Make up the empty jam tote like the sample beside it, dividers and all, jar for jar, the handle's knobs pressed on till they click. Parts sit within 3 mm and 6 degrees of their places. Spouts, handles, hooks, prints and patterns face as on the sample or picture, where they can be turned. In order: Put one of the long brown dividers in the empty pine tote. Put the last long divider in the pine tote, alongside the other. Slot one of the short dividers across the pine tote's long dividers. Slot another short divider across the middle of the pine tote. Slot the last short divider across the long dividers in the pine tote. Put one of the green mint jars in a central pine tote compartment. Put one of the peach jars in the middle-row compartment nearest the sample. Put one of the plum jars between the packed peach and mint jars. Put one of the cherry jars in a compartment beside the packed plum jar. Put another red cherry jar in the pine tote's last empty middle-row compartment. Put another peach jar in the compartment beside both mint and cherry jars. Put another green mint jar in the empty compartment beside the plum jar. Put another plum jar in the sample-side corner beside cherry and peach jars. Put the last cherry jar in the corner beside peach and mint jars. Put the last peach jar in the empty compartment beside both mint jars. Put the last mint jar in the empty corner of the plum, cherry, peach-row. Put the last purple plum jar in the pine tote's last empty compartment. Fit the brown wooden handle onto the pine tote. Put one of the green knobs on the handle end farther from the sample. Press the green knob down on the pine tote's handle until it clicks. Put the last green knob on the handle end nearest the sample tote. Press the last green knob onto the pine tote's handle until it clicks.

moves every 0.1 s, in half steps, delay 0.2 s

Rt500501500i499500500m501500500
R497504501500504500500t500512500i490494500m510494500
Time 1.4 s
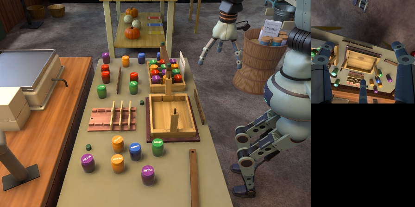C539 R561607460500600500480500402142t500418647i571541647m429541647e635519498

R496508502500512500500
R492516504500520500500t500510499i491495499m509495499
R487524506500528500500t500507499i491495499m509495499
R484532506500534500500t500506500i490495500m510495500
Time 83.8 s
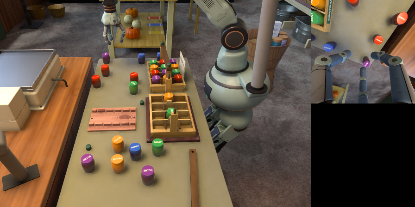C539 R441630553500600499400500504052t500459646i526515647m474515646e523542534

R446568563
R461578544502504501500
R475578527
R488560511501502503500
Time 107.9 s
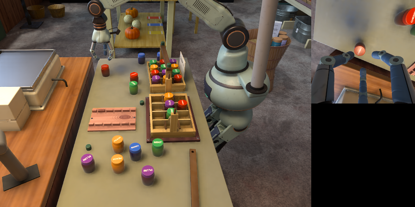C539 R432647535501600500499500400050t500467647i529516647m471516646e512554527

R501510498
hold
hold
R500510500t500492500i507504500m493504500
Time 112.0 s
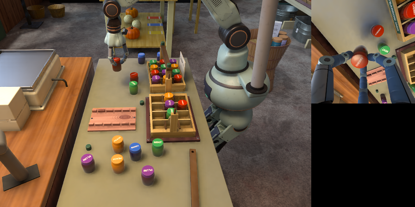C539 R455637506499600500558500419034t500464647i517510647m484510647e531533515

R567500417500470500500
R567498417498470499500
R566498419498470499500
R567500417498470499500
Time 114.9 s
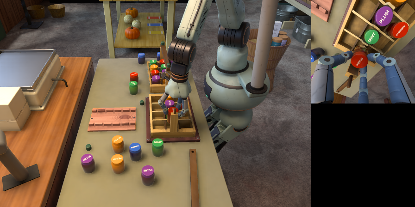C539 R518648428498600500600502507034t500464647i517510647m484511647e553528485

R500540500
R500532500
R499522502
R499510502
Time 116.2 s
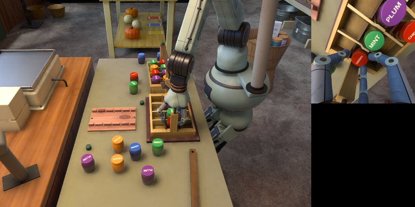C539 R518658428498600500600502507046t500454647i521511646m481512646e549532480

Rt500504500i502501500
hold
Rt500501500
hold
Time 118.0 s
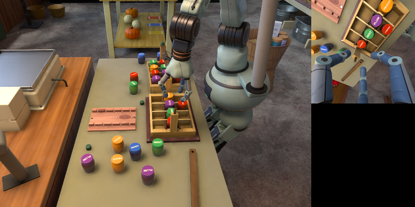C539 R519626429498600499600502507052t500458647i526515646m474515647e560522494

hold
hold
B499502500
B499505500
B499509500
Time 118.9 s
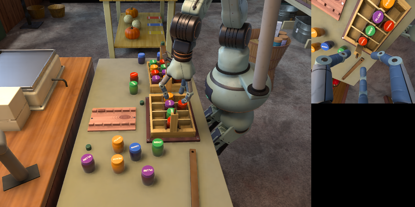C539 R519626424498600499600502507052t500458647i526515646m474515647e560522491

B496524500
B496527500
B496530500
B496532499
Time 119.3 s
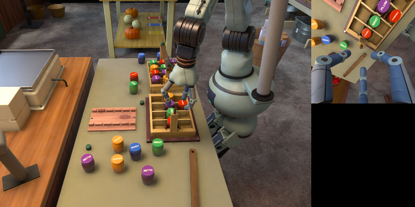C539 R521626414498600499600502507052t500458647i526515646m474515647e562522481

B495534499
B495535500
B495537500
B495538500
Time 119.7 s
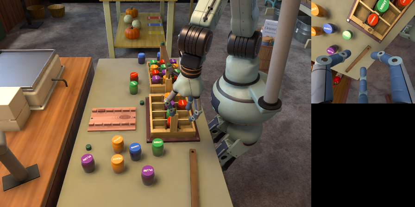C539 R523626400498600500600502507052t500458647i526515646m474515647e564522467

B494538500
B494538500
B495538500
B495538500
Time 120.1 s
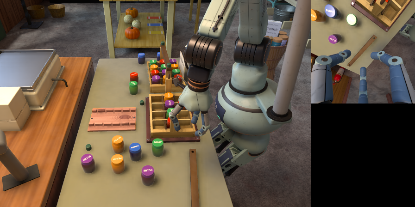C539 R526626383498600500600502507052t500458647i526515646m474515647e567522451

B495538500
B495536500
B495535499
B495534499
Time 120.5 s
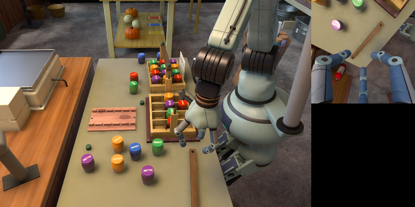C539 R529626367498600500600502507052t500458647i526515646m474515647e570522434

B495531500
B496529500
B496526500
B497524500
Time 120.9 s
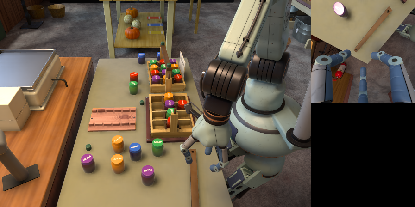C539 R532626352498600500600502507052t500458647i526515646m474515647e573522420

B497521500
B498518500
B498515500
B498511500
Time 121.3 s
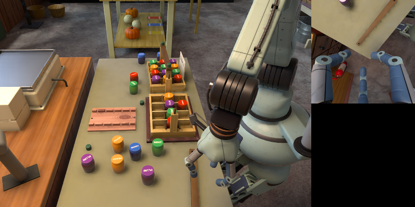C539 R534626342498600500600502507052t500458647i526515646m474515647e575522409

B499508500
hold
hold
hold
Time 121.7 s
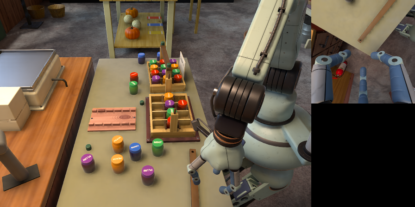C539 R534626338498600500600502507052t500458647i526515646m474515647e576522404

hold
hold
hold
hold
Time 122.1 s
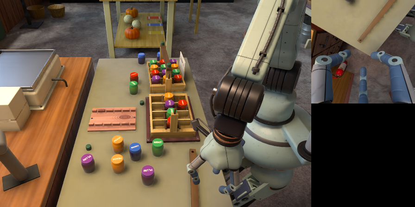C539 R534626338498600500600502507052t500458647i526515646m474515647e576522404

R500486500t500505500i504502500m496502500
R496476502
R477482516500506500500t500505500i503502500
R450496532500516500500t500501500i499500500m501499499
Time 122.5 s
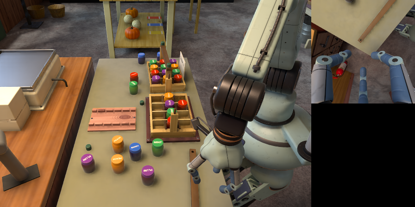C539 R534624338498600499600502507053t500461647i527516646m473516647e576521404

R430510545500524500500t500504499i493496498m507496498
R418520551500530500500t500503500i501500500m499500500
R414524554500534500500t500502500i502501500m498501500
R413526555500534500500
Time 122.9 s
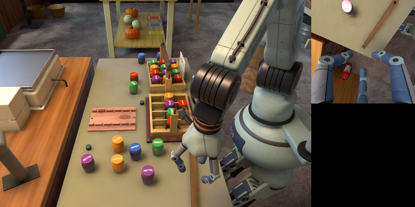C539 R522624346498600499600502493047t500465646i526515646m474515646e574522406

R413528555500534500500
R413528555500534500500
R414530554500534500500
R414532554500534500500
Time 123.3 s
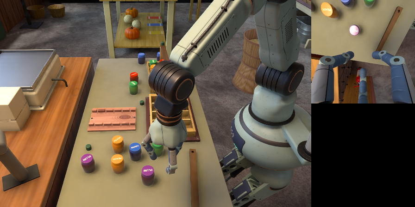C539 R503630358499600499595500467051t500466647i529517646m471517646e565525406

R414536554502534501500
R417538553502534501500
R421544551500534500500
R423550547500534500500
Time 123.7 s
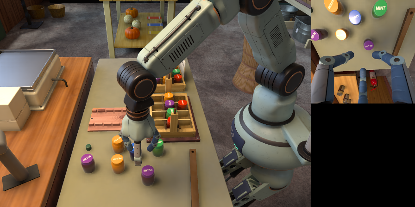C539 R484637370500600500583500444051t500466647i529517646m471517646e553532407

R434556542501536503500
R447556532501534503500
R471546519500526500500
R487532508500518500500
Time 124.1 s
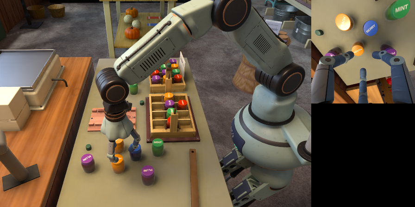C539 R469648380500600500565500424051t500466647i529517646m471517646e541543408

R497516501
hold
R500500500
R500500500
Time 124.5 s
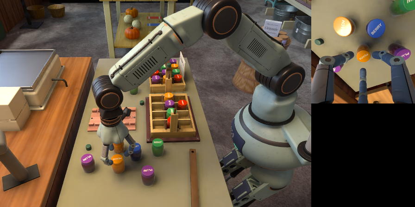C539 R466654381500600500556499417051t500466647i529517646m471517646e536548408

R500502500
R501510498500502500500
R503522499
R502530501502502501500
R500530500
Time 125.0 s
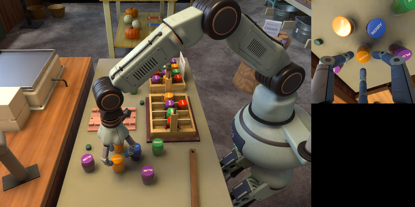C539 R466656381500600500556499417051t500466647i529517646m471517646e536548408

R500524500
R500516500
hold
hold
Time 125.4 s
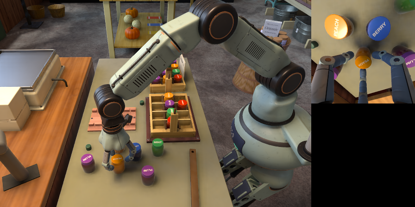C539 R466662381500600500555500417051t500466647i529517646m471517646e534551407

hold
Rt500505500i496498500m504498500
hold
Rt500505500
Rt500505500i497498500m504498500
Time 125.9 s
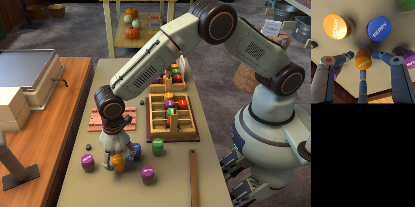C539 R466662381500600500555500417047t500469647i528516646m472516646e534551407

Rt500505500i497498500
Rt500505500i497498500m504498500
Rt500499500i499500500m499500500
Rt500507497i492495497m508495497
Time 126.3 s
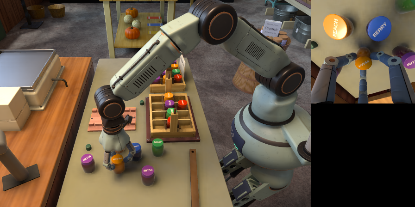C539 R466662381500600500555500417038t500474647i524514646m476514647e534551407

R500502500t500514494i483490492m518489492
Rt500520491i476486487m524486487
R500494500500504500500i477487488
R500480500500512500500
R502458501500522500500
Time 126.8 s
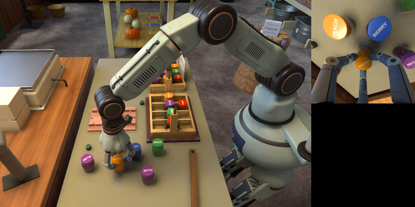C539 R466662381500600500555500416034t500476646i523513646m478513646e534551407

R503436502498530499500
R507418507498536499500
R511406512500538500500
R518402519500538500500
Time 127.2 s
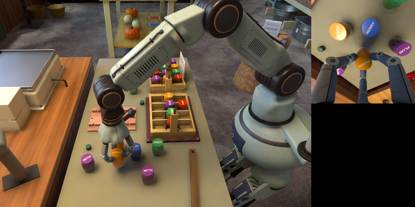C539 R467651382500600500539500408034t500476646i523513646m478513646e537547408

R527406528500538500500
R540416538500538500500
R550428548501538498500
R558442557501538498500
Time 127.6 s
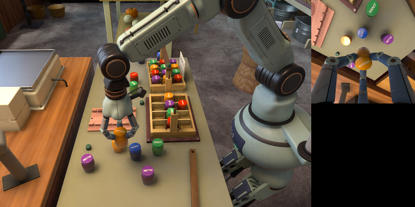C539 R472631387499600500510500401034t500476646i522513646m478513646e546536413

R563458564501538498500
R568474567499538497500
R572486569499538497500
R573494570501536498500
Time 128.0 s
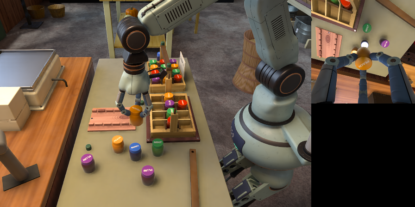C539 R485620399499600500481500402034t500476646i523513646m478513646e561525420

R573498570501536498500
R573500570501538498500
R572502572501538498500
R572506572501538498500
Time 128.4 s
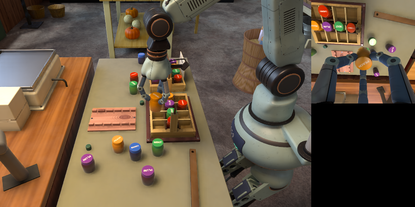C539 R501618415500600499454499411034t500476646i522513646m478513646e576517427

R572514572501538498500
R568526567501538498500
R566538563501538498500
R556556554501536498500
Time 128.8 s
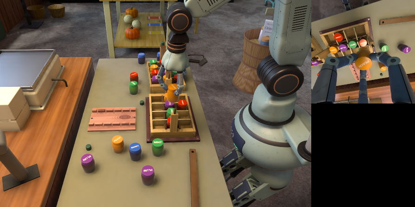C539 R517621431500600499430499428034t500476646i522513646m478513646e590514430

R545574544503536499500
R528582530503534499500
R514582514500526500500
R506568506500514500500
